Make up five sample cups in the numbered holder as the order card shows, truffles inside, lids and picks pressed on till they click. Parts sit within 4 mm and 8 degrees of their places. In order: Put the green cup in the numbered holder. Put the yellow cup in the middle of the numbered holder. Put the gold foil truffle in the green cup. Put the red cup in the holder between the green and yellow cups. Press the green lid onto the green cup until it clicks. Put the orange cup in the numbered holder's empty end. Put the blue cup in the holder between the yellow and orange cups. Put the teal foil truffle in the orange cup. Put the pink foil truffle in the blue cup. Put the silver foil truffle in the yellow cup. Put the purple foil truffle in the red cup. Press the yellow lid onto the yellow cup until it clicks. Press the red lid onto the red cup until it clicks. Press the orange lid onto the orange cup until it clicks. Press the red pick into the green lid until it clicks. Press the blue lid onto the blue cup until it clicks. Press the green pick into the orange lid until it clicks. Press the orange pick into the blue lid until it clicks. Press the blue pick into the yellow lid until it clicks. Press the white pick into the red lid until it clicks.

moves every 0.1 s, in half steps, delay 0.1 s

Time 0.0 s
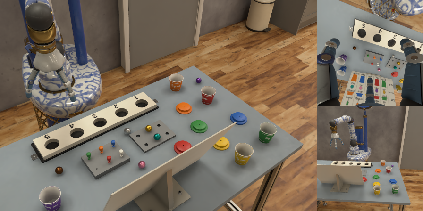C541 R421671458500600501591499541142t500418647i571541647m429541647e397609535

hold
R500494500
R500484500e500484500
R500468500e500466500
R500454500e500456500
R500448500e500456500
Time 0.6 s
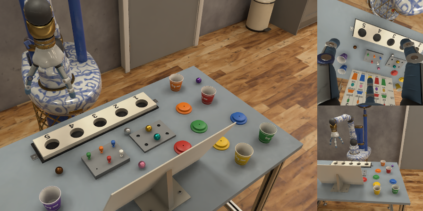C541 R421666458500600501591499541142t500418647i571541647m429541647e397606535

R500450500e500456500
R500452500e500456500
R500456500e500456500
R500456500e500456500
R500456500e500456500
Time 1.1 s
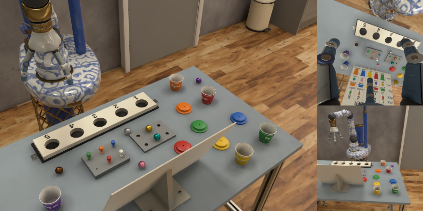C541 R421653458500600501591499541142t500418647i571541647m429541647e397594535

R500460500e500456500
R500472500e500458500
hold
hold
hold
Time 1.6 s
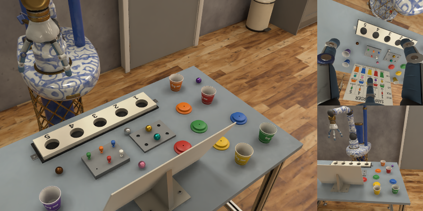C541 R421647458500600501591499541142t500418647i571541647m429541647e397584535

hold
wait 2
B500503501
B500508502
B499513503
B499519505
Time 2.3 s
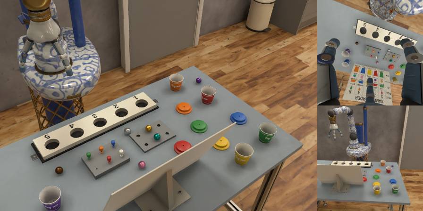C541 R422646458501600501591499542142t500418647i571541647m429541647e399584536

B499524507
B499529508
B498534509
B498538510
B498542511
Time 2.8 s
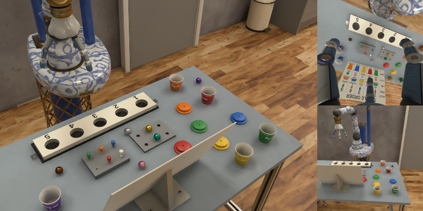C541 R437646466500600501590499544142t500418647i571541647m429541647e411584542

B498546512
B498548513
B498550514
B497552514
B497554514
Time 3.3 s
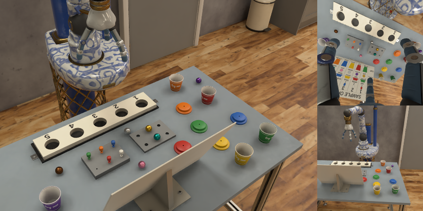C541 R463646480500600501588499548142t500418647i571541647m429541647e433584555

B497554514
B497553514
B497553514
B498551514
B498549513
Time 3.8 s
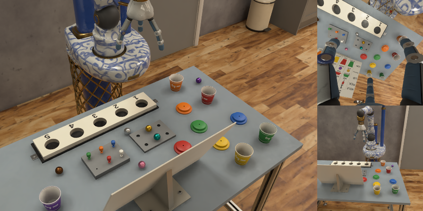C541 R492646497500600501585499552142t500418647i571541647m429541647e458584571

B498546512
B498543511
B498540511
B498536510
B499531508
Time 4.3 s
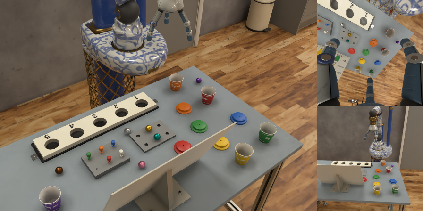C541 R516646513500600501583499556142t500418647i571541647m429541647e479584585

B499526507
B499520505
B499515504
B500510503
hold
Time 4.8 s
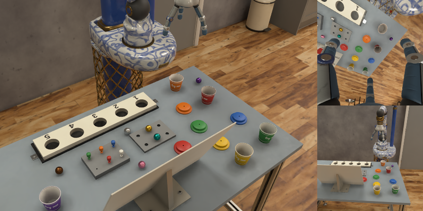C541 R528646522500600501581500558142t500418647i571541647m429541647e490584593

hold
hold
hold
hold
hold
